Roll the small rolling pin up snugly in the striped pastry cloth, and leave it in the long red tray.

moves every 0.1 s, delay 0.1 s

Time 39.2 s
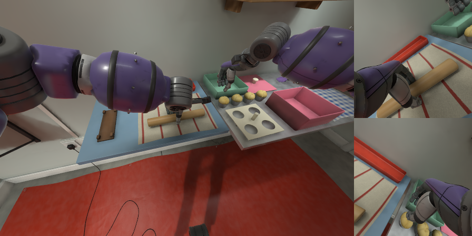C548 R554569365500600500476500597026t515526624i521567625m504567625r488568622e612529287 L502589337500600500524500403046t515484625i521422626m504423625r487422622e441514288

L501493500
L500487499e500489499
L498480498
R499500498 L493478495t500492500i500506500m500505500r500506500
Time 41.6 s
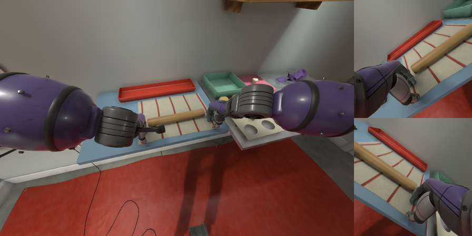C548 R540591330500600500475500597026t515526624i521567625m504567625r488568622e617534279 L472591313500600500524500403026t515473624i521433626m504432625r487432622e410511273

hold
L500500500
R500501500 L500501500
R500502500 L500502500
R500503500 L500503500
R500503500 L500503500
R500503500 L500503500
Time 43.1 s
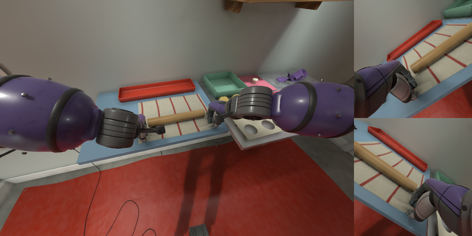C548 R540592330500600501475499597012t515532624i521559625m504558625r488559622e617534279 L472592313500600501524501403011t515467624i521441626m504441625r487443622e410512273

Rt500504500i500495500m500495500r500494500 Lt500496500i500507499m500505500r500506499
Ri500495500m500495500r500494500 Lt500495500i500507499m500505500r500506500
Rt500504500i500495500m500495500r500494500 Lt500495500i500506499m500505500r500505500
Rt499504500i500495499m500495500 Lt500494500i500506499m500505500
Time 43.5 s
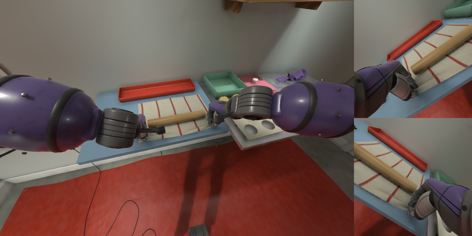C548 R540592330500600501475499597002t516536624i521553626m504552625r487551622e617534279 L472592313500600501524501403001t515463625i521448626m504447625r487450622e410512273

Rt499504500i500495499m500496500 Lt500498500m500505500
Rt500506500 Lt502484494i499511496m500505498
Rt500508498i499494498m500498499 L500503499t504470487i498518492m501508495
Rt502523491i498486494m501493496 Lt505460479i497524488m501511493
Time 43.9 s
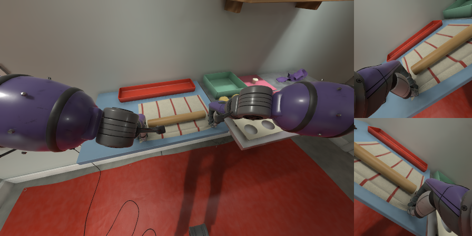C548 R540591330500600501475499597000t515537625i521551626m504549626r487547622e617534279 L472592313500600501524501403000t515463625i521449626m504450626r487453621e410512273

Rt504535483i497478490m501488494 Lm501510494
Rt505538480i498476488m501488493
hold
hold
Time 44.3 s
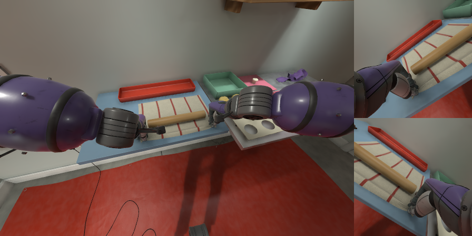C548 R540591330500600501475499597000t515538625i521549625m505548626r487547622e617534279 L472592313500600500524500403000t515461625i522449626m504451625r487453621e411512273

hold
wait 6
R500502499 L499501499
R501501498498501499500 L500500498499500500500
R501500496497501499500 L500499497497500500500
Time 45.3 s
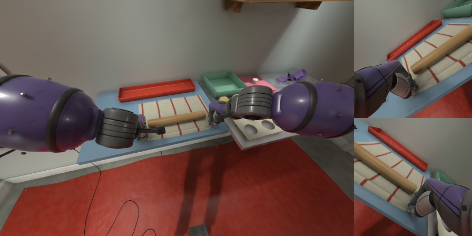C548 R540591330500600500475500597000t515539625i521549625m504548625r487547622e617534279 L472592313500600500524500403000t515460625i522449626m503452625r487453621e410512273

R502498494496500499500 L501498495496500500500
R502498492495500499500 L502497493496500499500
R503498491495500499500 L502497490495500499500
R503498489494500499500 L502498489494500499500
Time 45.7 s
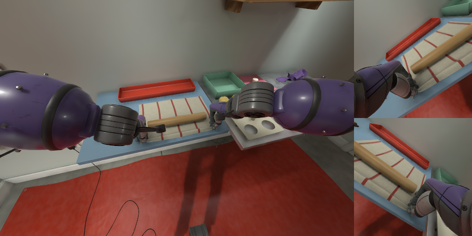C548 R541591327502600494476506597000t515539625i521549625m504548625r487547622e617534279 L473591310501600495524494403000t515459624i522449626m503451625r487453621e410511272

R503499489494500498500 L503499488494500499500
R502500490494500498500 L503500489494500499500
R502500491495500499500 L502501490495500499500
R502500493496500499500 L501500493496500499500
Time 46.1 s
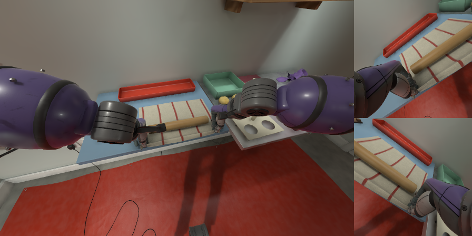C548 R542590322504599485476515596000t515539625i521550625m504548625r487547622e617533279 L474590305503599486524486404000t514459624i522449626m503451625r487453621e410510272

R501500496 L501500496
R500500498
L500500499499500500500
L500500499
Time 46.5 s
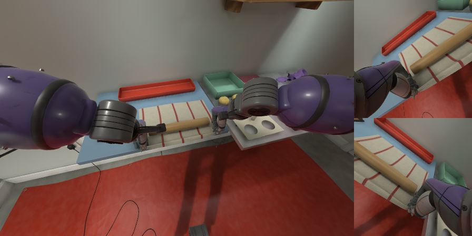C548 R542590320504598483476518596000t515539625i521550625m504548625r487547622e617533279 L474590303503599483524483404000t514459624i522449626m503451625r487453621e410510272

hold
hold
R501497502 L500498501
R501494503499500500500 L501494503500500499500
R500489505498500500500 L501489505499500499500e501490498
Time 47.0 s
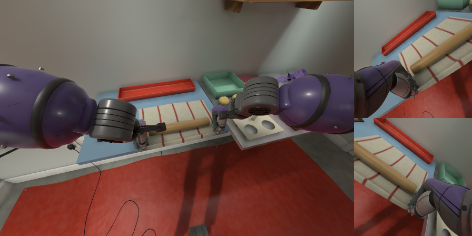C548 R542590321504598483476518596000t515539625i521550625m504548625r487547622e617532279 L474590303504598483524482404000t514459624i522449626m503451625r487453621e410510272

R499486508498500500500 L500486508498500499500
R499485511498500499500 L499485511497500499500
R498486513497500499500 L497486513497500499500
R497490515496500499500 L496490515497500499500
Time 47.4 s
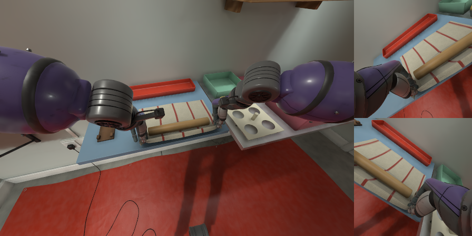C548 R542584324505598480476521595000t515539625i521550625m504548625r487547622e616531281 L474584307505598480523479405000t515459624i522449626m503451625r487453621e409506270

R496493518496500499500 L496493518497500499500
R495496519497500499500 L495497519497500499500
R495499520497500499500 L495500520497500499500
R496502520497500499500 L495502520497500500500
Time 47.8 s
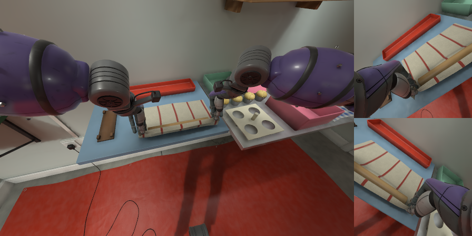C548 R540581332506596474477526594000t515539625i521550625m504548625r487547622e612531286 L472581314507597475523474406000t514459624i522449626m503451625r487453621e409506270

R496504520 L496503520497500500500e505502505
R496505519498500500500 L496504518498500499500e506501505
R496504517 L495504517
R497503513499500500500 L496503513499500500500
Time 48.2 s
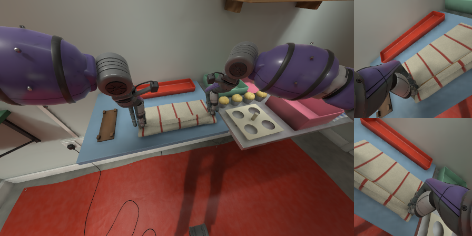C548 R538583340507595470477530592000t515539625i521550625m504548625r487547622e606533292 L470583323508595471523470407000t514459624i522449626m503451625r487453621e411507272

R498502508t505536481i497478489m501489494 L498502508t505464481
R499501505t503526487i498487493m500495496r500504500 L499500505t504475488i498516493m501503497r500495501
R499500503t501506496i500504500m500508499r499514501 L499500503t502496497i499499498m501492500r499486501
R499500502t501491500i501508499m500518502r500516500 L499500502t501511500i501488500m501488500r500485500
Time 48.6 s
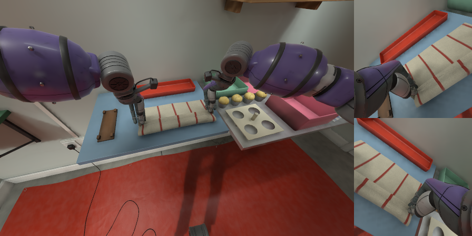C548 R537583343507595470477531592000t514540624i518552626m503549625r487549622e603533294 L469583326508595470523469408000t513459624i518447626m503450625r487450622e413508274

R500500503t502487501i503516501m501516501r501510499 L499500502t502514500i503486500m501486500r501490499
R500500503t501485501i502514499m501511500r501507499 L500500503t500515501i502488499m501489500r501492500
R500500502t500494501i501507500m500503499r500504500 L500500503t500506501i501496500m500494501
R499500502 L499500502m500499501r500497500
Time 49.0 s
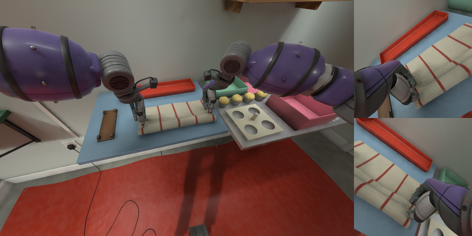C548 R537583344507595470477531592024t516527624i521567625m504566625r488564621e603533295 L469583327507595470523470408023t515472624i521433625m504434625r488436622e413508274

R499500502i499498500m500499500 L499500502t500499500i500502500
R499500502 L499500503
R500499503 L500499503
R500497503 L500497502
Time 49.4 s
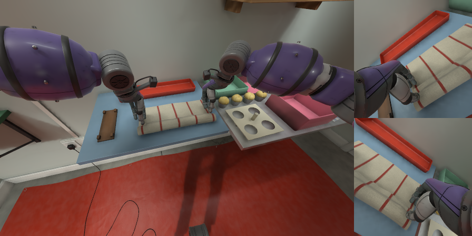C548 R537583345507595470477531592023t515528625i521565625m504565625r488566622e602533295 L469583328507595470523470408022t515472624i521435625m504435625r488434621e413509274

R499494502 L500494501
R499489502501500500500 L499489502501500500500
R499485502503500500500 L499485502503500500500
R500483501506500501500 L500483501506500501500
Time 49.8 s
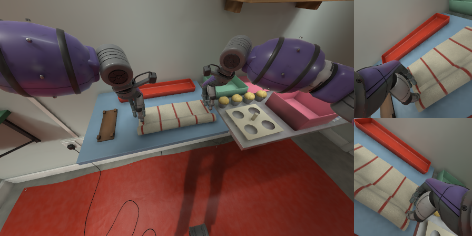C548 R537580346507595471477530593023t515528625i521565625m504565625r488566622e602532296 L469580329507596472523471407022t515472624i521435625m504435625r488434621e413508274

R500483500508500502500 L500483500508500502500
R500486499507500502500e508493494 L500486499507500502500
R500491499506500501500 L501491499506500502500e499491496
R500496500 L500496500
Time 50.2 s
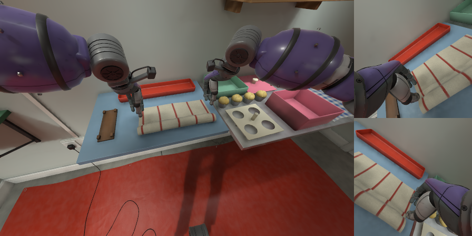C548 R536573347505598481476519595023t515528625i521565625m504565625r488566622e604530294 L468573329505598482523481405022t515472624i521435625m504435625r488434621e412504272

R501499500
L500500500
hold
Li500499500
Lt515495500i500489501m500495502r500499500
Lt538477492i502461498m499472505r499488502
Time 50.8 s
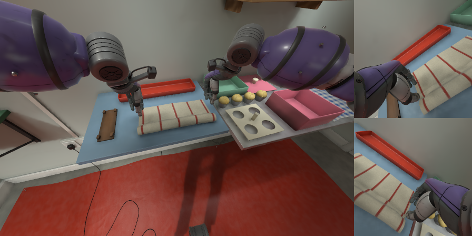C548 R537572347504598483476518596023t515528625i521565625m504565625r488566622e605529293 L469572329504599483524483404022t515472624i521435625m504435625r488434621e412502271

Lt548459477i504439485m499439496r497458500
Lt535446462i505440473m500429481r496442490
Lt503444456i503466479m501444472r497443478
Lt492463469i501485487
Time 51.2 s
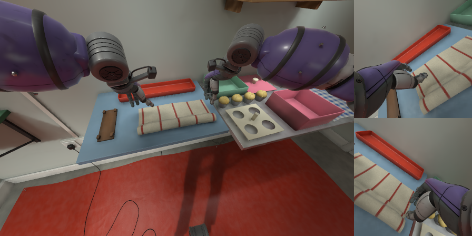C548 R537572347504598483476518596023t515528625i521565625m504565625r488566622e605529293 L469572329504599483524483404043t567433603i525374613m503375624r485394622e412502271

Lt487482487i500493492m501489489r499486490
Lt492496499i500495495r499492492
R501500501t500498499i500503500m500503500r500503500 L501500500t496499501m500499499
R505499505502500501500t500492499i500509500m500508500r500509500 L506502498503499500500t497499500r500496495
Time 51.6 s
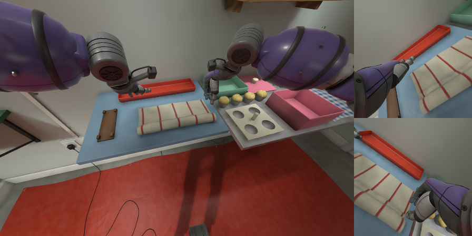C548 R537572347505598483476518596023t515528625i521565625m504565625r488566622e605529293 L469572329504599483524483404030t558397574i526357598m505347602r483359602e412502271

R511498510503500501500t500487500i500514500m500513500r500514500 L514505495506499500500t496498500
R519496518505500501500t500486500i500513500m500514500r500512500 L525510491511499501500t499500500
R526495524507500502500m500509500r500508500 L534513488515499502500t501500500
R529495528509500503500r500504500 L541516485518499502500e529505521
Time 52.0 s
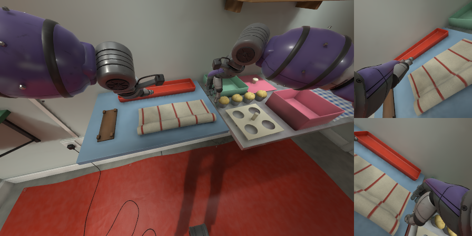C548 R541572351503599487476513596047t515516624i521578625m504578625r488579622e607529291 L474575328504600493525492403029t554395574i526356597m504346602r482355597e414503273

R528496527508500502500 L543516485518499502500
R522497520506500501500 L543516485518499502500
R514498513505500501500 L543517485519499501500
R507499507 L543517485519499501500e558525521
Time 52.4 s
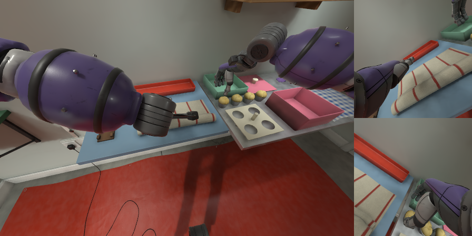C548 R552570363500600498476502597055t515511624i521582625m504582625r487583622e611529287 L492581323500598519526519405029t556396574i526356597m504346602r483355597e430508283

Re501498499 L542518485518500501500e559533515
L535519488516500502500e544544509
L526521491512499501500e531550502
L516526494507499500500e517548498
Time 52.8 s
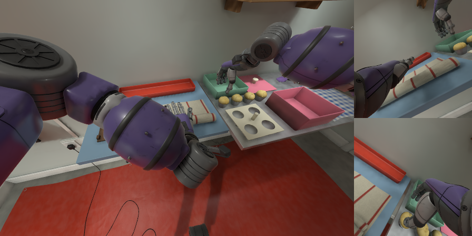C548 R554569365499600501476499597056t515511624i521582625m504582625r487583622e612529286 L510588318498589545526544414029t556396574i526356597m504346602r483355597e453522291

R500499500 L507524498503500500500e504536496
L501521499e497529495
L499517500e494524495
L499512500e495518496
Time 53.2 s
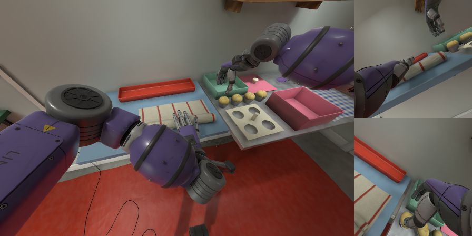C548 R554569365500600500476500597056t515511624i521582625m504582625r487583622e612529286 L514598316497586551526550417029t556396574i526356597m504346602r483355597e457539289

L500507500e496512497
hold
hold
Lr500501502
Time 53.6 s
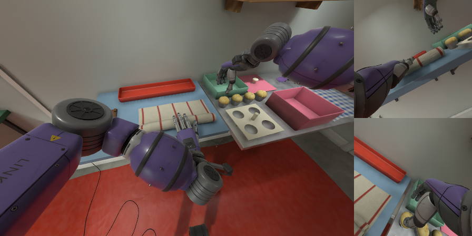C548 R554569365500600500476499597056t515511624i521582625m504582625r487583622e612529286 L514602316497586551526550417029t556396574i526356597m504346602r483354596e455545288

hold
L500501501r500502503
L499501503
L499502505
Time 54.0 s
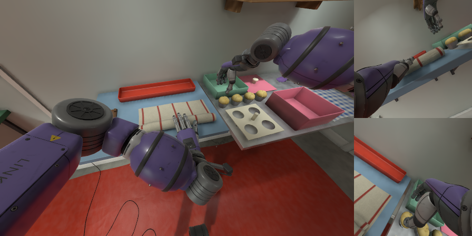C548 R554569365500600500476500597056t515511624i521582625m504582625r487583622e612529286 L514602316497586551526550417029t556396574i526356597m504346602r483354596e455545288

L498502509r500503504
L497502513r500504504
L496501517
L496501518r499504505
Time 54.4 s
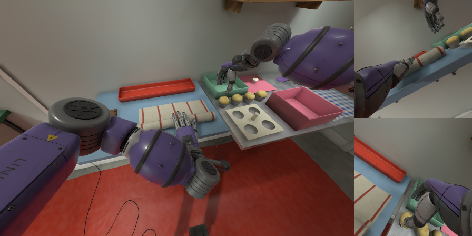C548 R554569365500600500476500597056t515511624i521582625m504582625r487583622e612529286 L513602320497586551526550417029t556396574i526356597m504346602r482353595e454544288

L495501520r499503504
L495501522
L494502524r500503503
L494502525r500503503
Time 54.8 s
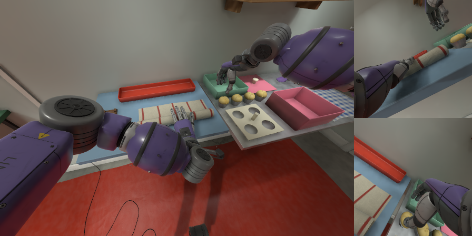C548 R554569365500600500476500597056t515511624i521582625m504582625r487583622e612529286 L511602329496586551526550417029t556396574i526356597m504346602r482355598e451543288

L494502524r500502501
L494502525t500501502
L494502525r500499498
L493503525t500502503r500497497
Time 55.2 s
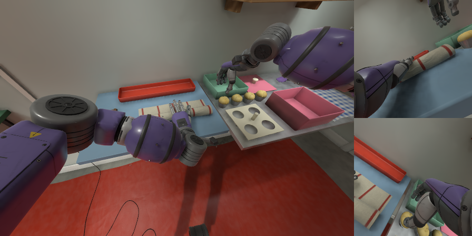C548 R554569365500600500476499597056t515511624i521582625m504582625r487583622e612529286 L509602339497586551526550417028t556395572i526356597m504346602r482358600e449542288

L493503526t501502503
L493502525t500502503
L494503523t500502503
L494503522
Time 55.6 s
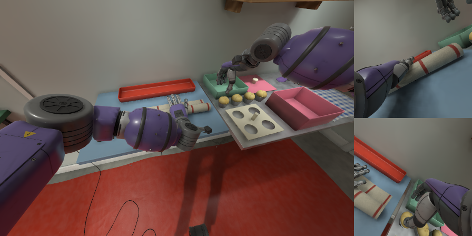C548 R554569365500600500476499597056t515511624i521582625m504582625r487583622e612529286 L506601350497586551526550417030t556396574i526356597m504346602r482355597e447542288

L496503517t500501502
L497504511t499500501
L498505506t499500501
Lt499500500
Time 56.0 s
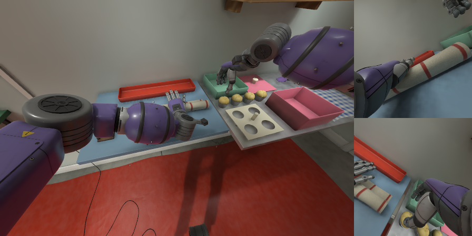C548 R554569365500600500476499597056t515511624i521582625m504582625r487583622e612529286 L504601357498586551526549417031t556397576i526356597m504346602r482355597e447541288

Lt499500500
Lt499499499
hold
hold
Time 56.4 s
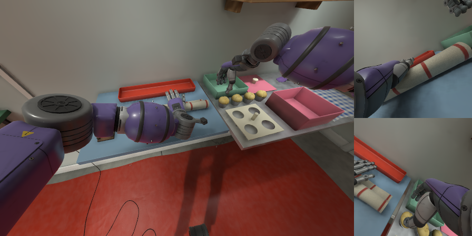C548 R554569365500600500476499597056t515511624i521582625m504582625r487583622e612529286 L504601358498586551527549417030t555397576i526356597m504346602r482355597e447541288

hold
L499502500
L499499499
L500494496t500500499
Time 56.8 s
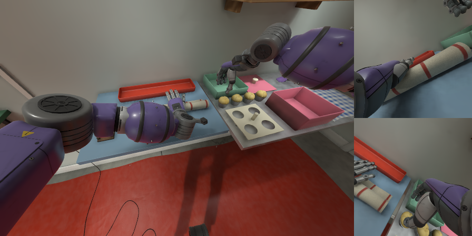C548 R554569365500600500476500597056t515511624i521582625m504582625r487583622e612529286 L504601358498586550526549417030t555396575i526356597m504346602r482355597e447541288

L502489491e500492502
L505490480e498493501
L507496471500500501500e499498500
L507501467e502502500
